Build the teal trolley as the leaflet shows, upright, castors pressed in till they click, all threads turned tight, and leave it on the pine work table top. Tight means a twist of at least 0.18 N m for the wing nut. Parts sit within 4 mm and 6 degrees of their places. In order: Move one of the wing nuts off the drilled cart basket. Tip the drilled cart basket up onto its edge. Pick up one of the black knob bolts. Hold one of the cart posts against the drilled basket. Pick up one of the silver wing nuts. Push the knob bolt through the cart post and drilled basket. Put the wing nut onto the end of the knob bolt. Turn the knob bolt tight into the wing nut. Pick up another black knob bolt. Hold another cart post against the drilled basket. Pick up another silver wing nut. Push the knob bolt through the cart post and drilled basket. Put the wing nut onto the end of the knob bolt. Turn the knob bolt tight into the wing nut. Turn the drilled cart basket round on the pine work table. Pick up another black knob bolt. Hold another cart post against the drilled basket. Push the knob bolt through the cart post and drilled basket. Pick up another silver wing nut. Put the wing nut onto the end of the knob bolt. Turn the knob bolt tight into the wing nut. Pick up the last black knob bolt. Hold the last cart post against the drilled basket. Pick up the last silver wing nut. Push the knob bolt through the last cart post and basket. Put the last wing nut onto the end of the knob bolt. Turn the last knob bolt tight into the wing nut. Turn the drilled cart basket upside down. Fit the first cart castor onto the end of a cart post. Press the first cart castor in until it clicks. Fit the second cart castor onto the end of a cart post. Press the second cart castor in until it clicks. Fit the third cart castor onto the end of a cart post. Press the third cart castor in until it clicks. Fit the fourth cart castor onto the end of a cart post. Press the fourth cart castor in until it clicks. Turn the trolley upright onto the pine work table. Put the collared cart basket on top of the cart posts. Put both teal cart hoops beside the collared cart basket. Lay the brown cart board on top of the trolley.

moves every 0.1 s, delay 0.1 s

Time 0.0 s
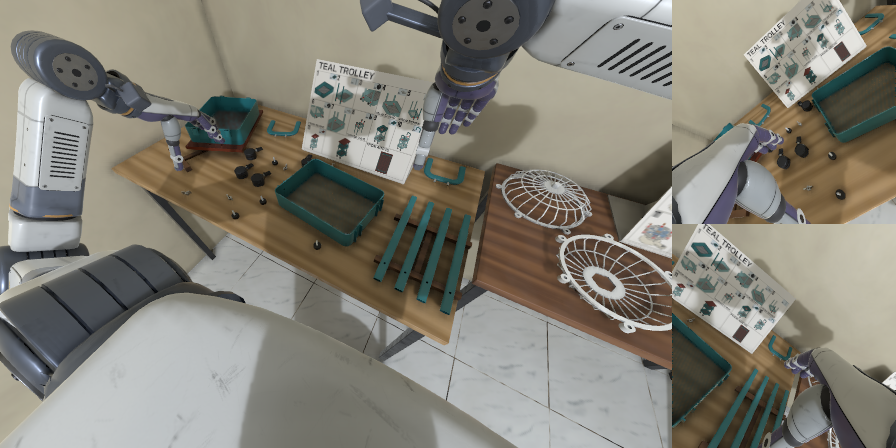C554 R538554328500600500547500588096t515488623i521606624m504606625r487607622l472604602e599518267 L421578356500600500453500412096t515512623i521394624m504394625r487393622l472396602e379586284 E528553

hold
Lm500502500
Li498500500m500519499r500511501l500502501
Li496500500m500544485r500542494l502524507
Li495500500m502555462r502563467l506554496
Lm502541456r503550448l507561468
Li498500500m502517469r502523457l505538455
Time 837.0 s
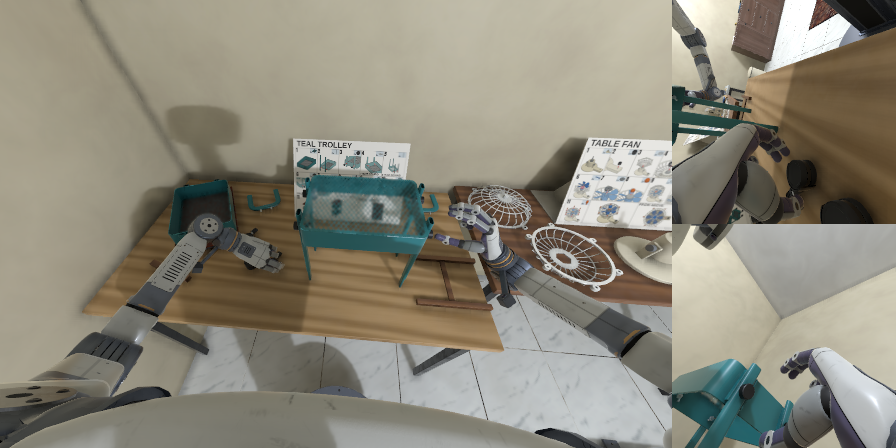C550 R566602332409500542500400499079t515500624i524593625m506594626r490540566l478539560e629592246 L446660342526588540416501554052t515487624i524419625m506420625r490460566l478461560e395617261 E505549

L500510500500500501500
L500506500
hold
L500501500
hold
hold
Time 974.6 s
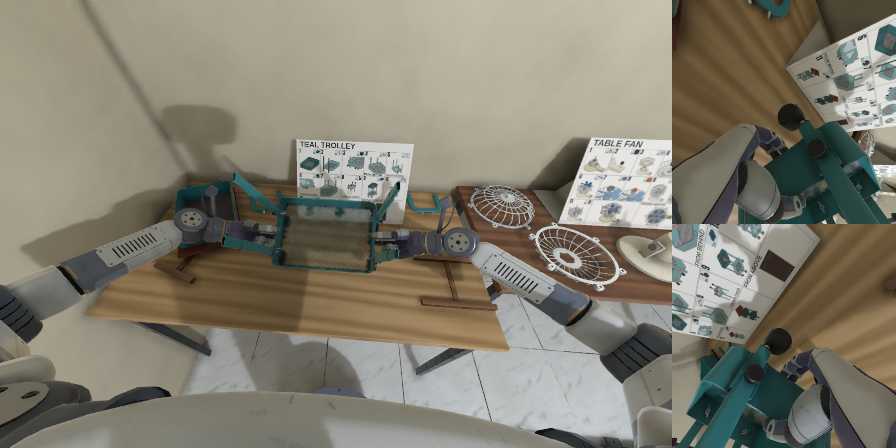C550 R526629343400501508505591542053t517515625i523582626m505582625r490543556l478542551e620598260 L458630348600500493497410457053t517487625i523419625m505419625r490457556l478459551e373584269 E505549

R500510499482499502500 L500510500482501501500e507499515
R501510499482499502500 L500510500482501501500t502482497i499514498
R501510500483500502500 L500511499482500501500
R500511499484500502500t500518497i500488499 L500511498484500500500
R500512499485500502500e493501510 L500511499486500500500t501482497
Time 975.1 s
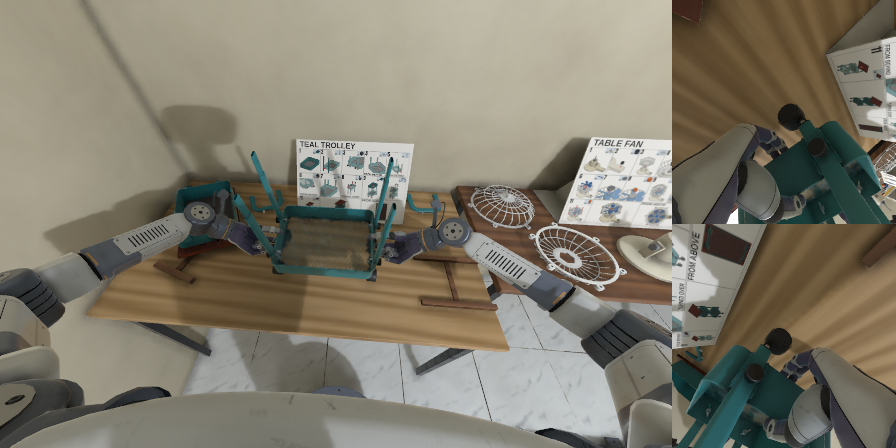C550 R526635343400502508503599514053t517515625i523582626m505582625r490543556l478542551e617598264 L458636348600500493499401486053t517486625i523419625m506418625r490457556l478459551e376584275 E505549

R500513499489499502500e494502507 L500513499489501500500
R501513499494499502500e494504503 L500513499493501500500
R501510499498500501500 L500509499t499483497
R500506499 L500506499
R500502499
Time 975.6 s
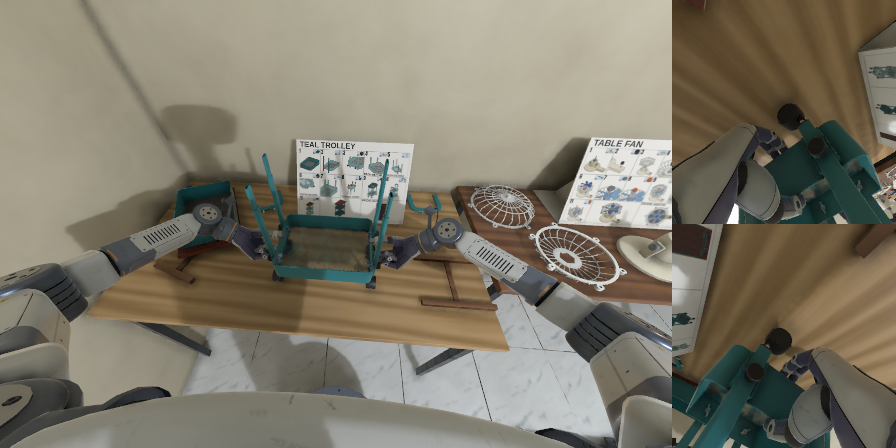C550 R526642343400502507502600499053t516515624i523582626m506583625r490543556l478542551e613599267 L458643348600500492500400500053t517486624i523419625m505418625r490457556l478459551e380587279 E505549

hold
hold
Rt499518497m500486497
hold
hold
L499498498
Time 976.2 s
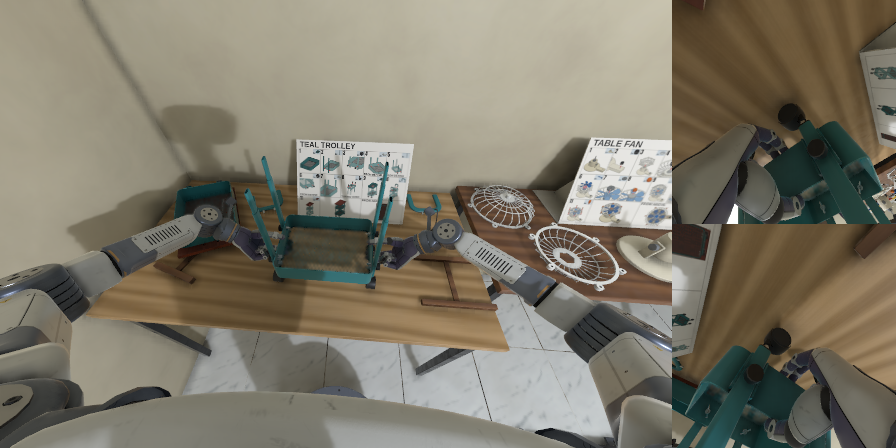C550 R526643343400502507502600499052t515515624i524582626m506583625r490543556l478542551e613600268 L458643348600501492501400500053t516486624i523419625m506418625r490457556l478459551e380588279 E505549

hold
L500498499
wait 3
R501499499 L499499499
R501500499 L499500499499500499500
R500501500499500501500 L500502499
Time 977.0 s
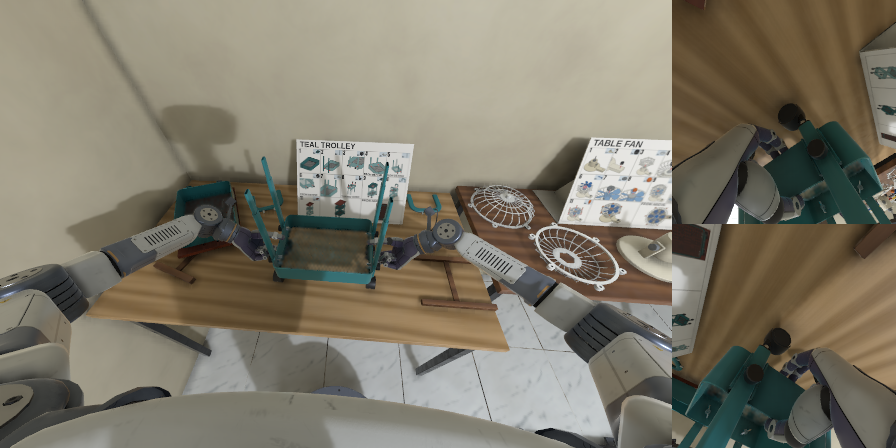C550 R526643343400502507502600499052t515515624i524582626m506583625r490543556l478542551e613600268 L458643348600501492501400500053t516486624i523419625m506418625r490457556l478459551e380587279 E505549

R500502500 L499503500499499498500
R500502500499500500500 L499504500
R500502500 L499503499499500499500
R501502500 L500502499
R501502499 L500502499
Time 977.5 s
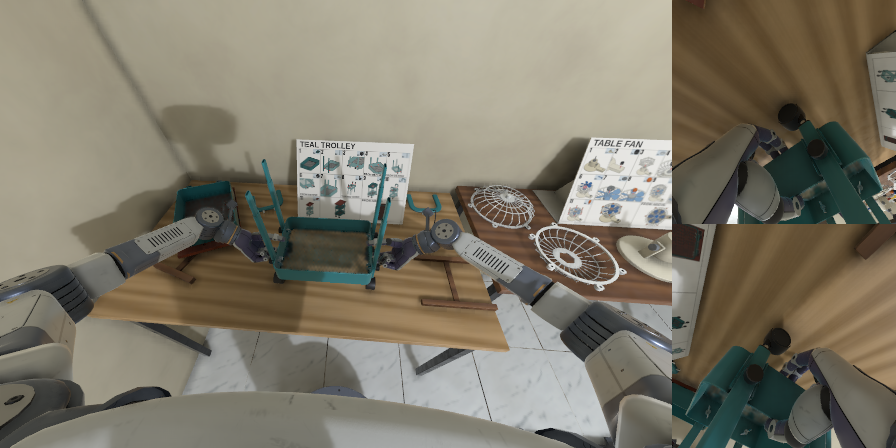C550 R526645343400503507502600498052t515515624i524582626m506583625r490543556l478542551e612600268 L457646348600500492500400502053t515486624i523419625m506418625r490457556l478459551e381589279 E505549

R501501499
L499500499t500482498m501513498
hold
hold
hold
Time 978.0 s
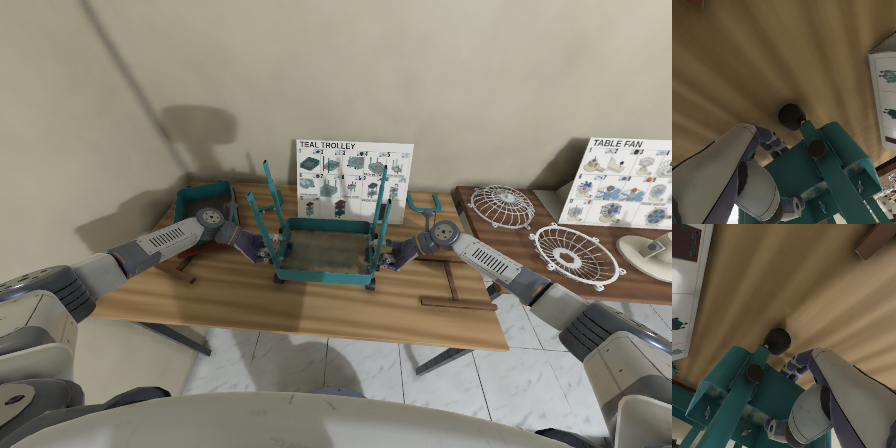C550 R526646343400502507502600498052t515515624i524582626m506583625r490543556l478542551e612601268 L457647348600500492500400502053t515488624i523420625m507419625r490457556l478459551e382589280 E505549

hold
R500500499t500509499i500494500m500493499 L499500500t500490499i500506500m500506499
Rt500499500i500499500m500499500 Lt500499500i500499500m500501500
Rt500498500i500502500m500502500 Lt500502500i500498500m500498500
Rt500496500i500504500m500504500 L500500499t500504500i500496500m500496500
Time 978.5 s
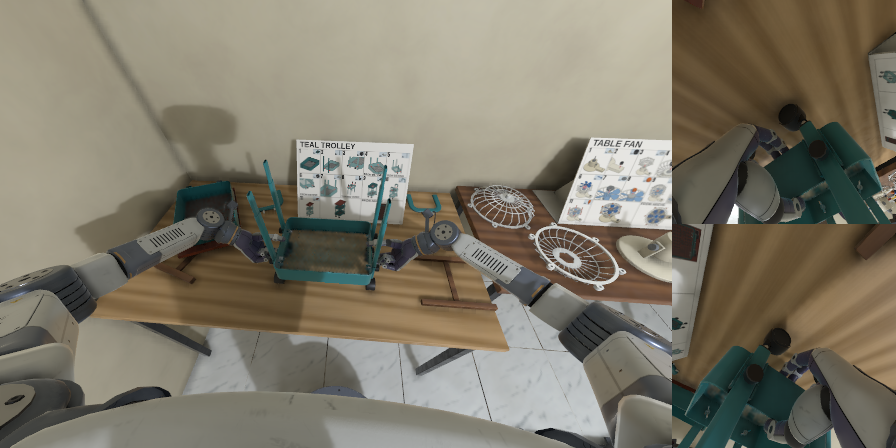C550 R526646343400502507502600498055t515513624i524583626m506584626r490543556l478542551e612601268 L457647348600500492500400502056t516489625i524419625m507419626r490457556l478459551e382589280 E505549

Rt500488500i500510500m500510500r500499502l500499501 Lt500510500i500490500m500489500r500501502l500501501
Rt500487500i500513500m500512500r500500504l501497503 Lt499512500i500489500m500488500r500503503l501503503
Rt500491500i500507500m500506500r500499503l501498505 Lt500507500m500492500r500502506l501502505
Ri500500499r500498506 Lr500501504
Rm500498500l500500502 Lt500499500r500500503
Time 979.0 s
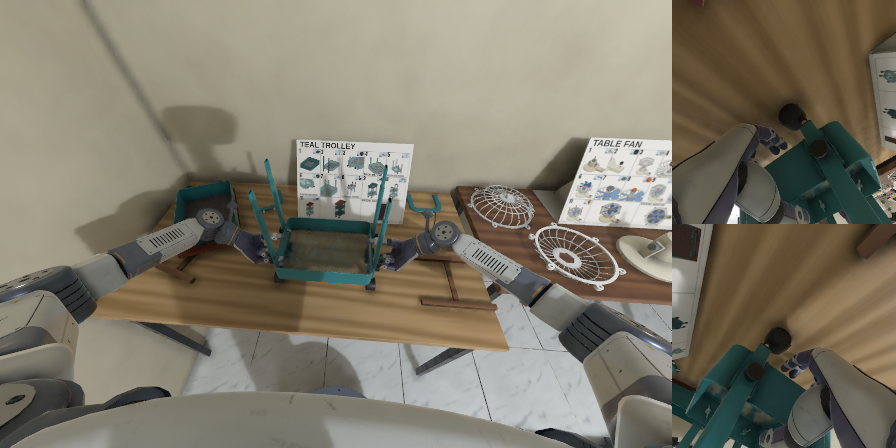C550 R526646343400502507502600498080t515500625i524596626m506595626r490542560l479539555e612601268 L457647348600499492499400502080t515501625i524407625m507406626r490460560l479461555e382590280 E505549

Rr500500503l500501503 Lr500500502l500499503
Rr500500502 Lr500500502l500500504
Rr500500502l500500503 Lr500500502l500500502
Lr500500502l500500501
Rr500500501 Lr500500502
R501500500 L499500500r500500502l501500501
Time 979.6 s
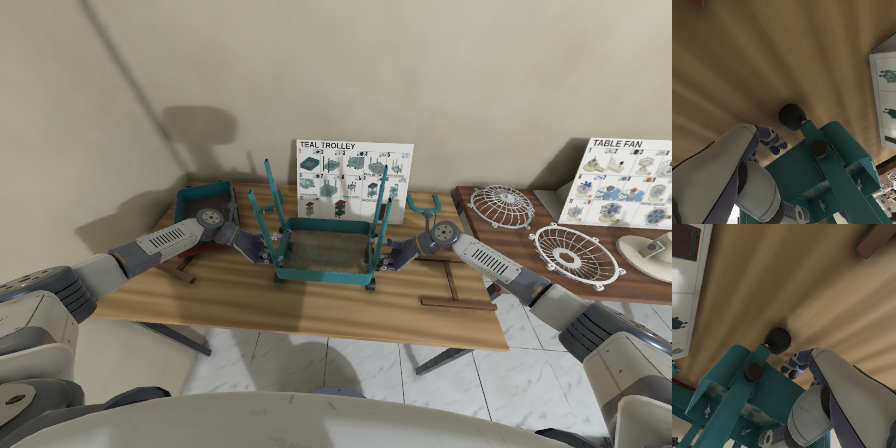C550 R526646343400502507502600498078t515500625i524593625m506594626r490541565l478539559e612601268 L457647348600499492499400502079t515500625i524407625m507406626r490460565l478461559e382590280 E505549

R503500500 L497500501
R507500500 L494500501
R510499499 L491500501
R514499499 L486500501
R519499499 L481500501
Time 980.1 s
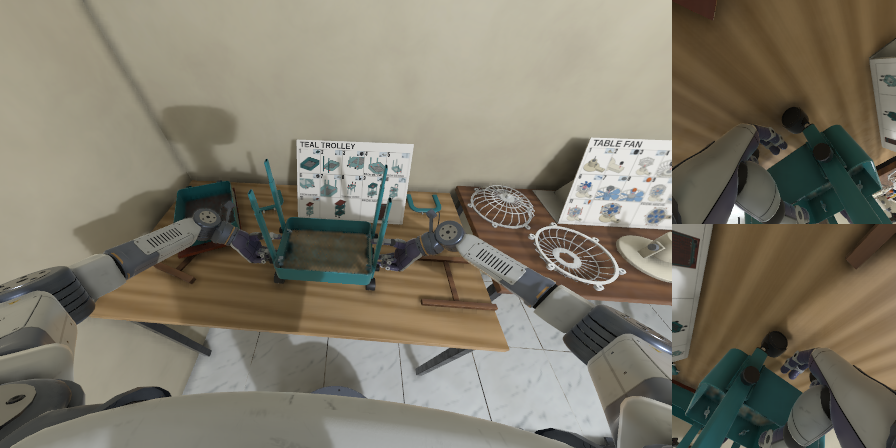C550 R529646343400502507502600498078t515500625i524593625m506594626r490541566l478539559e613601267 L454647348600499492499400502079t515500625i524407625m507406626r490460566l479461560e381589279 E505549

R524500498 L476500501
R526500498 L473501502
R524500498 L475501502
R518499499 L483500501
R510499499 L491500500
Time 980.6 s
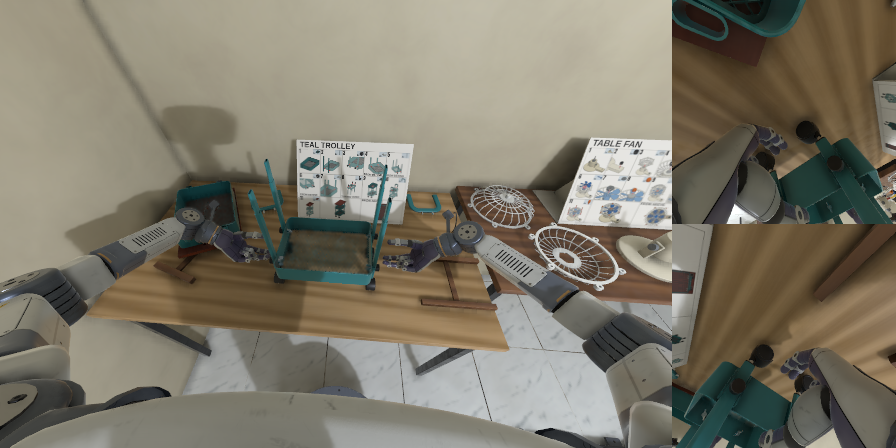C550 R542645342400502507502600498078t515500625i524593625m506594626r490541566l478539559e618598263 L441647349600499492499400502079t515500625i524407625m507406626r490460566l479461560e379588278 E505549

R504500500 L496500500
hold
hold
R500500500
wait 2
L501501501
hold
L500501501
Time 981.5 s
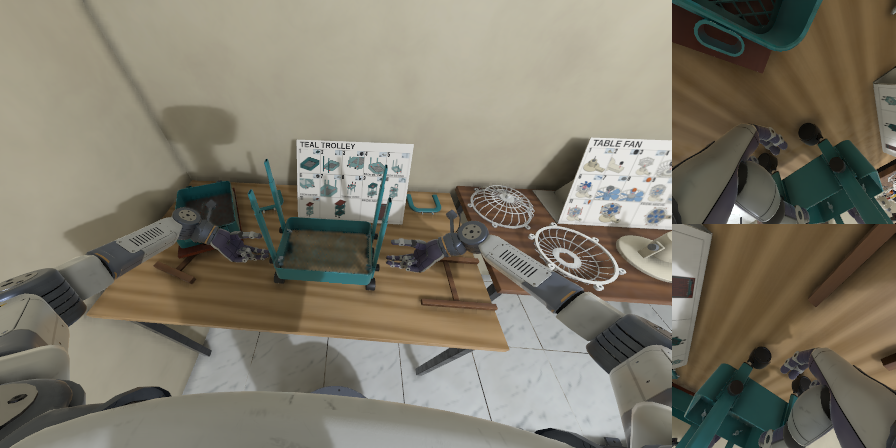C550 R543645342400502507502600498078t515500625i524593625m506594626r490541566l478539559e618598263 L440647349600499492499400502079t515500625i524407625m507406626r490460566l479461560e380588278 E505549

hold
hold
R500495496502498501500t500505500i500492501m500494500 L500495504501501501500t500495500i500507500m500506500
R500489491503496502500t500511500i500486501m500488500 L499490511502502503500t500489500i500513500m500512500
R501480484506494502500t500511500i500487500m500488500 L498482520504504507500t500489500i500512500m500512500e504487516
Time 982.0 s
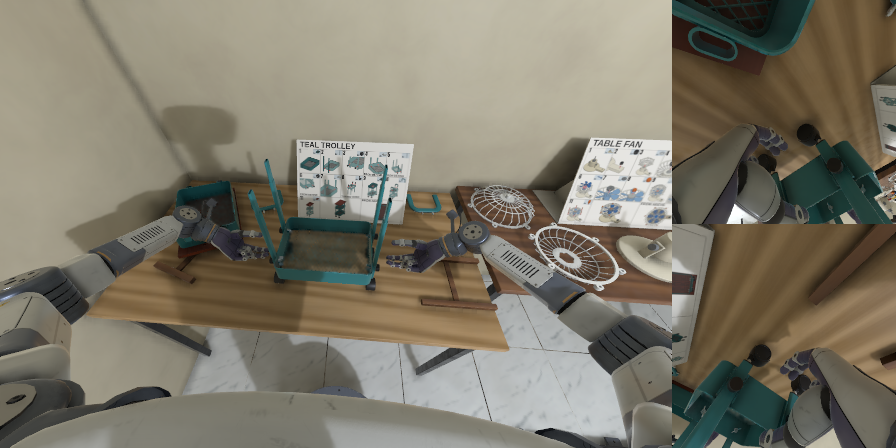C550 R543644341400501505501600500072t515503625i524589626m506590626r490541566l478539559e618598262 L440646351600500491500400501073t515497625i524411625m507409626r490460566l479461560e380588278 E505549

R501473478509492503500t500510500i500489500m500488500 L497475528507506510500t500490500i500512500m500512500
R499471473512490503500t500510500i500488500m500488500 L497470534508507511500t500490500i500512500m500512500
R498473472514490502500t500510500i500493500m500488500 L497472535508507512500t500490500i500511500m500512500
R496477474515490501500t500510500i500494500m500494500e514487483 L497474536509507513500t500490500i500505500m500506500
R495480476515490500500t500500499i500497499m500498499 L497477534510508513500t500500499m500502499
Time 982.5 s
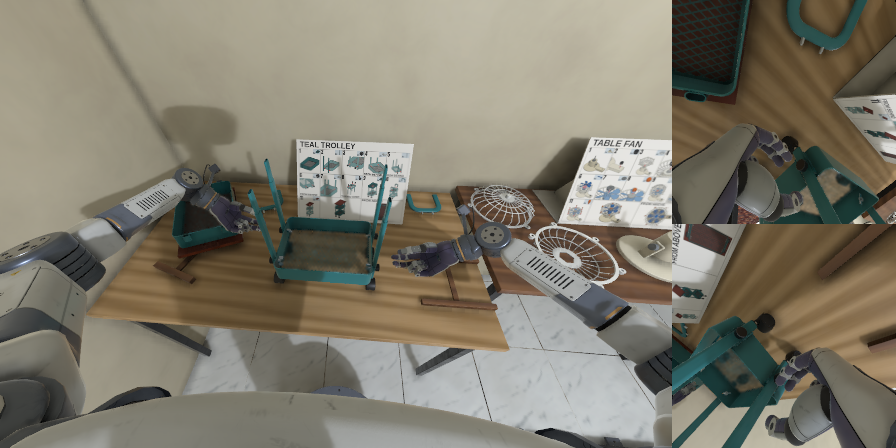C550 R543630327401498489496598520037t515519625i524571626m506570626r490541566l478539559e626593253 L438633367596521481519403487036t515481625i524430625m507429626r490460566l479461560e385580290 E505549

R493485477515491499500t500506499i499493499m500495499r500500499l501500499 L497481532510508513500t500494498i499505499m499506498r500500499l500500499
R492489478515491498500t500501500i500498500m500498500r500500501l501500500 L497484530510508513500t500499500i500501500m500502500r499500500l500501500
R491492480515492496500t501510499i500497500m500496499r500500499l500500499 L498486529510508513500t500491499i500504499m500504499r500500498l500500499
R490494482515492494500t500502500i500502500m500502500r500500501l500500501 L498488527511507513500t500498501i500499501m500498501r500500501l500500501
R488496483515492494500i500502500 L498489523511507513500t500496500i500502500m500501500r501500500l500500499
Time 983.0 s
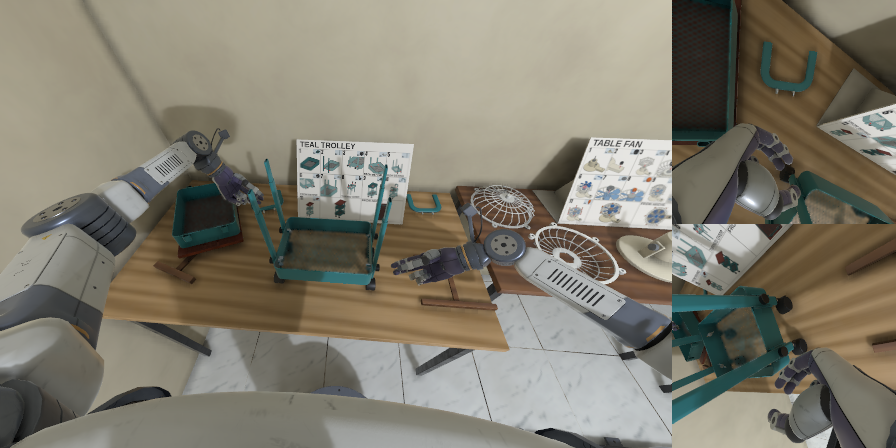C550 R539624315404508474495589546024t516527624i524566625m506566625r490541565l479539559e631588246 L436625384584548474538414465025t515474624i524433625m506434625r490460565l479461559e397572303 E505549

R487498483516493493500 L498489522510507513500t500502501i500498501m500498501r500500501l500500501
R487500484515493492500 L499489520510507512500i500499500
R486502486514493492500 L500488519511508512500
R486503487513493492500 L499488517511507512500
R485502487514492491500 L500487516511507513500e503486504
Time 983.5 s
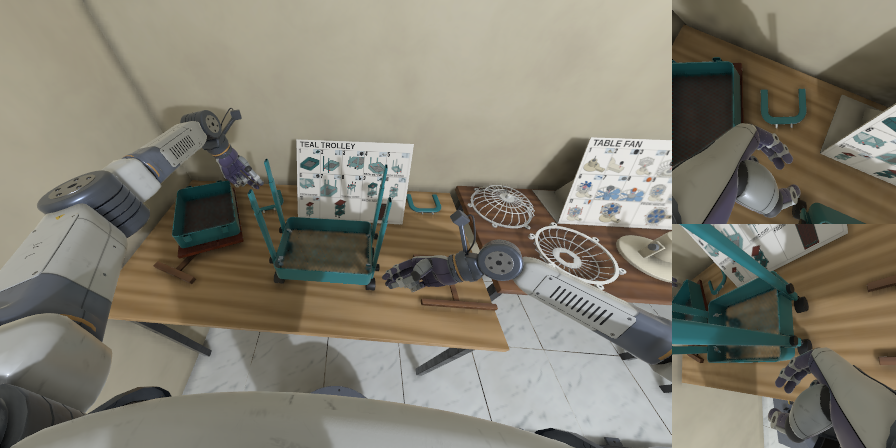C550 R532624306411530466498573568027t515526624i524568625m506569625r490541566l479539560e632586244 L434619395566571475549434443028t515474625i523432625m506432625r490460566l479461560e404565309 E505549

R483503488514492490500 L500486515511507513500e502484504
R482503489513493490500 L500485515511507513500e502488502
R482503490513493490500 L499486514511508513500e501492501
R483503491512492490500 L498488513511508513500e500492502
R481502492512492490500 L498490512511507513500e498492500
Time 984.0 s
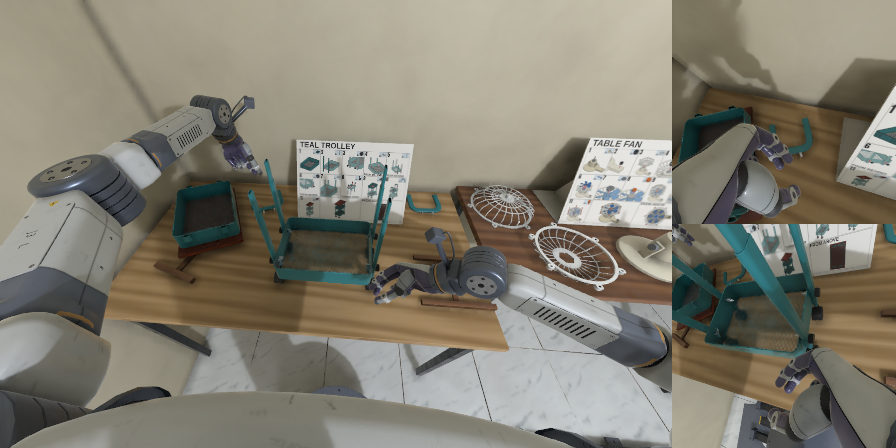C550 R523627300424554464499554584027t515526624i524568625m506569625r490541566l479539560e630589248 L433612403543589483553460425028t515475625i523432625m506432625r490460566l479461560e405559311 E505549

R480501493512492490500 L498492511510506512500
R479501494512491489500 L497494511510507512500
R479500495511491489500 L496497510510507513500
R477498496511491489500 L495500510511507513500
R475497497511491490500 L495501510510506512500
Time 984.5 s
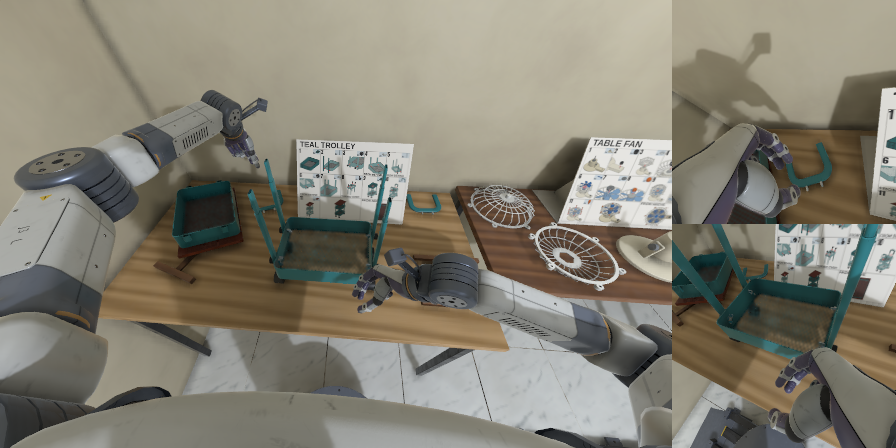C550 R513628296443575468493535594027t515526624i524568625m506569625r490541566l479539560e621597258 L430609410519598498548488413028t515475625i523432625m506432625r490460566l479461560e405556311 E505549

R473496498511490490500e468510534 L495503509509506512500
R471494500511489489500e465506538 L496503508509505511500
R470492502511489490500e460504538 L496503506507504508500
R466490502511490490500e456502538 L497502504504502505500
R462489503511490491500e450499538 L499502502502501502500
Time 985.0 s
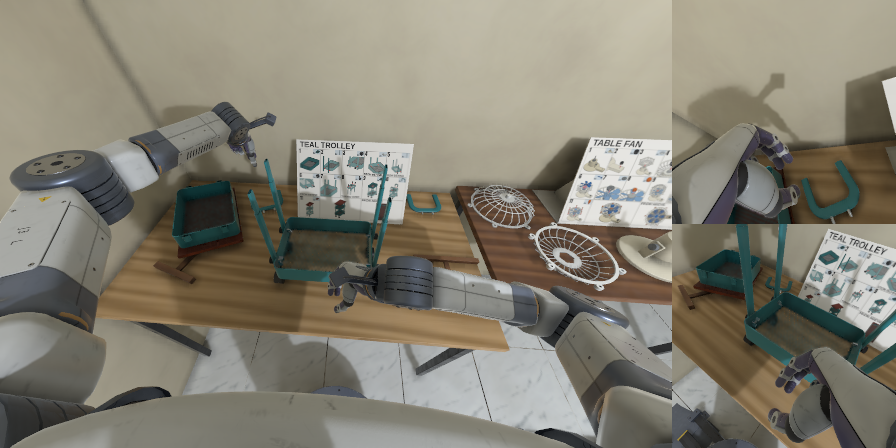C550 R498625297464590476479517596027t515526624i524568625m506569625r490541566l479539560e603602277 L427610414501599512540510409028t515475625i523432625m506432625r490460566l479461560e403556310 E505549

R457488505511490491500e446495537
R453489505512491492500e441492533
R449489506513493493500e439490528
R447492505514495494500e439490522
R447495504514496495500e440487516
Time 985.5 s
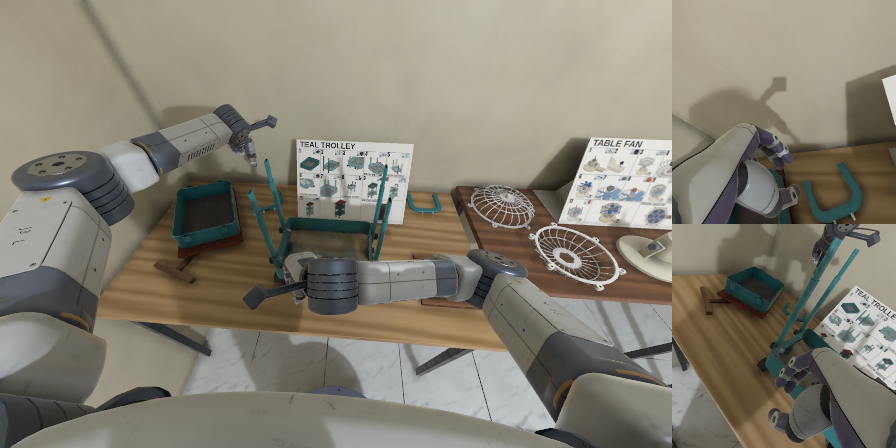C550 R474620300481598494465499594027t515526624i524568625m506569625r490541566l479539560e573599295 L427611415500599513539512409028t515475625i523432625m506432625r490460566l479461560e403556310 E505549

R448497504513498496500e443483513
R453499503512500497500e449484507
R466500502508501499500e463491501
R478500501505500500500
R491500501503500500500
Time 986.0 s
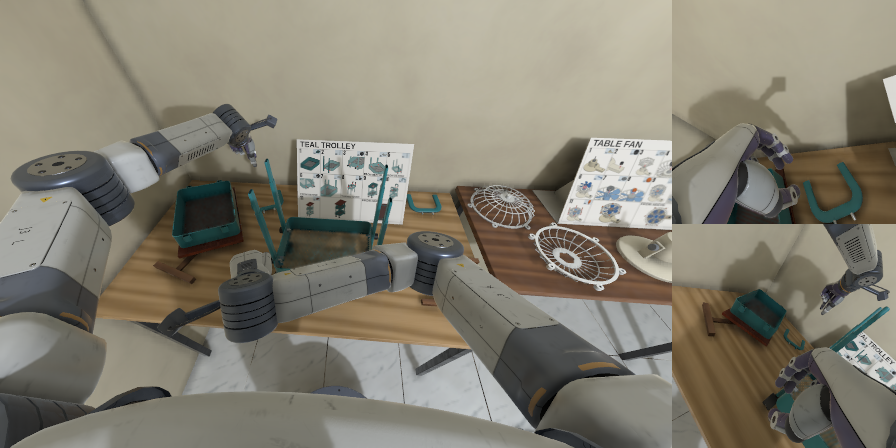C550 R450619303488598514463483591028t515526624i524568625m506569625r490541566l479539560e543591301 L427611415500599513539512409028t515475625i523432625m506432625r490460566l479461560e403556310 E505549

hold
R500500500
hold
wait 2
Re500507496
Re499521488
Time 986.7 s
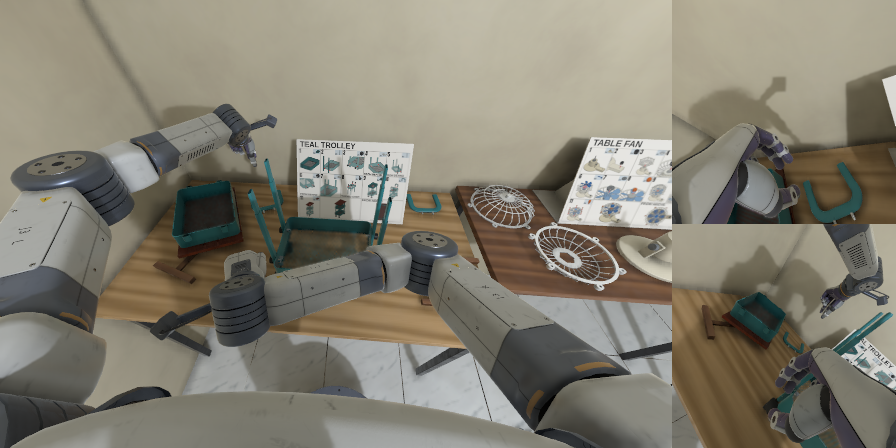C550 R449618303488598515463481591028t515526624i524568625m506569625r490541566l479539560e542592300 L427611415500599513539512409028t515475625i523432625m506432625r490460566l479461560e403556310 E505549

Re498530481
Re497532477
Re495530476
Re494528475
Re493526474
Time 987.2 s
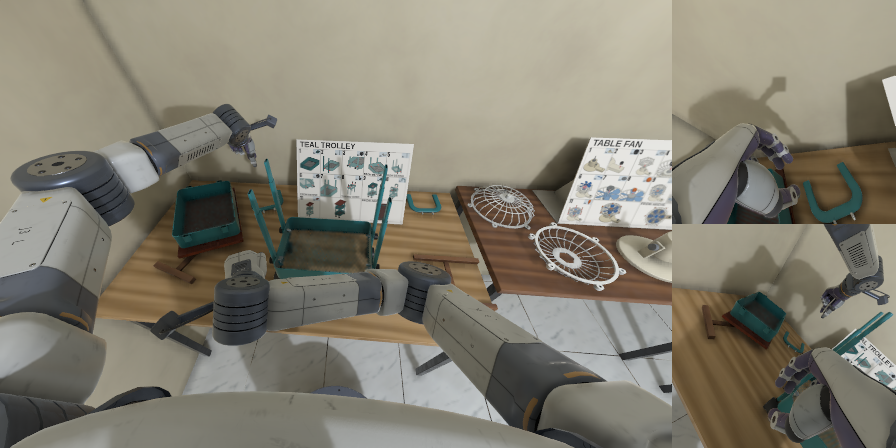C550 R449618303488598515463482591028t515526624i524568625m506569625r490541566l479539560e540606291 L427611415500599513539512409028t515475625i523432625m506432625r490460566l479461560e403556310 E505549

Re495518481
hold
hold
L500500500
Le500492500
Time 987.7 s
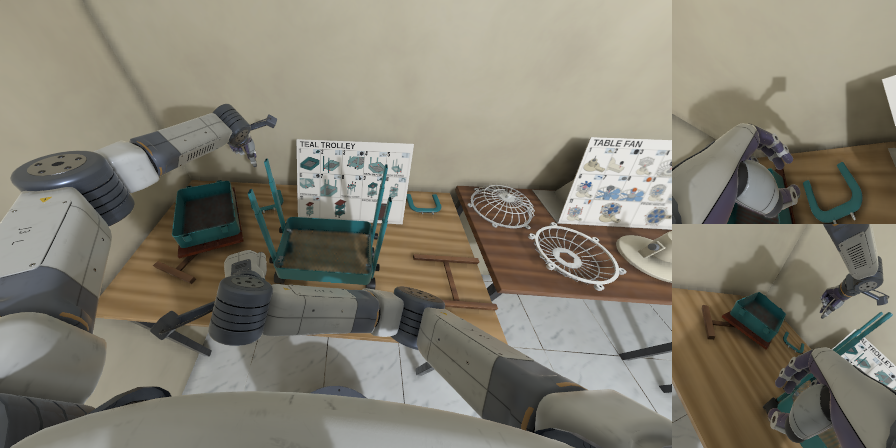C550 R449618303488598515463481591028t515526624i524568625m506569625r490541566l479539560e538613283 L427611415500599513539512409028t515475625i523432625m506432625r490460566l479461560e403556310 E505549

Le502484502
Re501498500 Le504481502
Le505482503
Le506481502
Le507482503
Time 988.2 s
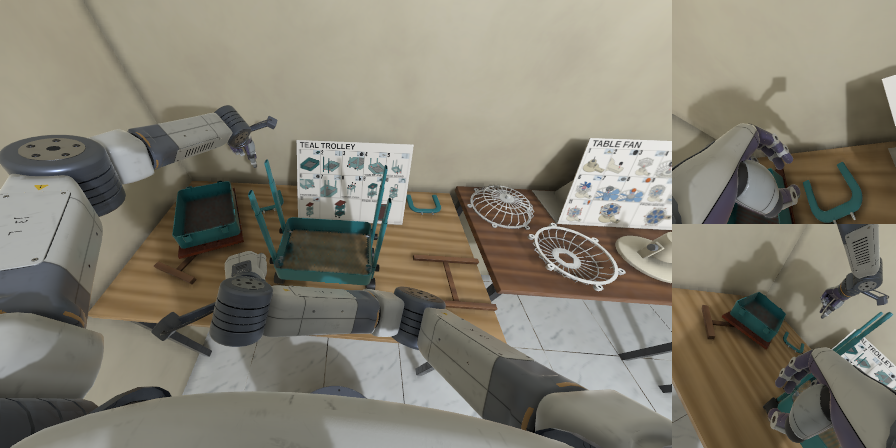C550 R449619303488598515463481591028t515526624i524568625m506569625r490541566l479539560e538613283 L427611415500599513539512409028t515475625i523432625m506432625r490460566l479461560e404550311 E505549

Le508483503
Le509482502
Le510482502
L500500500e511483502
hold
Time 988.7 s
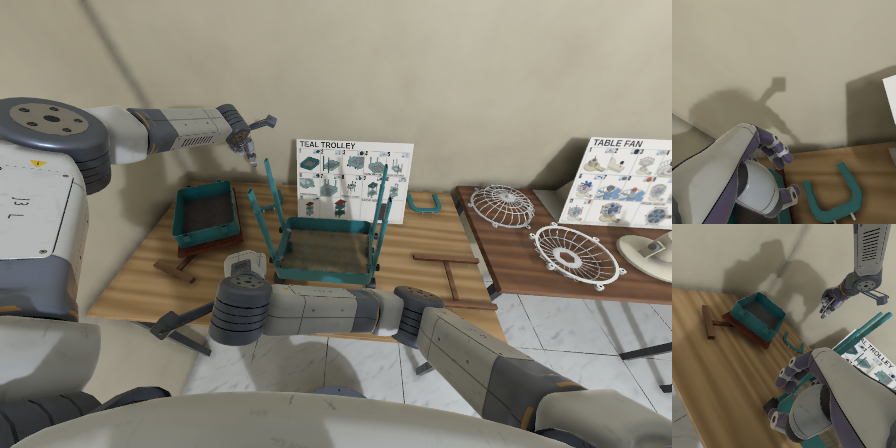C550 R449618303488598515463481591028t515526624i524568625m506569625r490541566l479539560e538613283 L427611415500599513539512409028t515475625i523432625m506432625r490460566l479461560e410538312 E505549

hold
hold
hold
Re502494507
Re504487514
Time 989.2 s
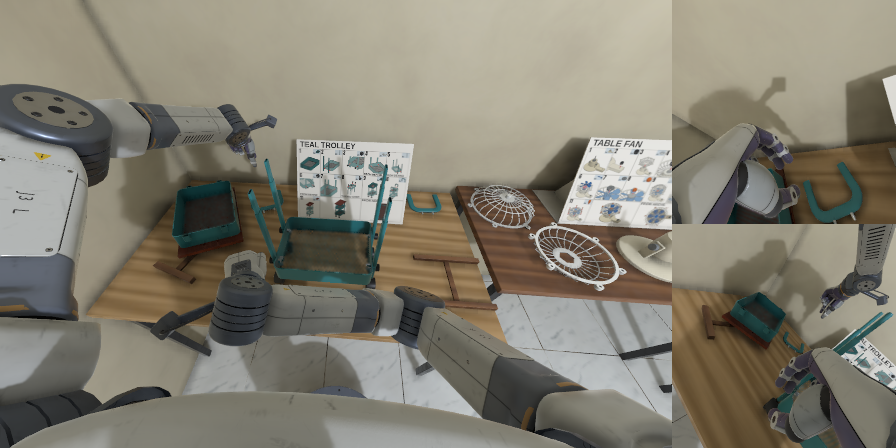C550 R449619303488598515463481591028t515526624i524568625m506569625r490541566l479539560e538613283 L427611415500599513539512409028t515475625i523432625m506432625r490460566l479461560e411537312 E505549

Re504484516
hold
hold
hold
B500504500
